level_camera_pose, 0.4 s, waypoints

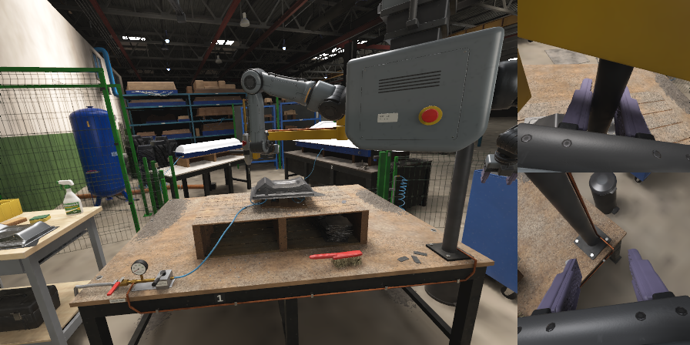R 938 294 836, 35 80 49, 82 -1 -58, 60. L 83 188 1301, 28 24 93, 96 0 -29, 30. Base. Camera 1507, -2 24 97, 100 6 0
R734574459535580549582499442060 L521547575528524593596500471030 B500500500

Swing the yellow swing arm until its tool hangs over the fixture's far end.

L519547576527524593596500472000 B497491509
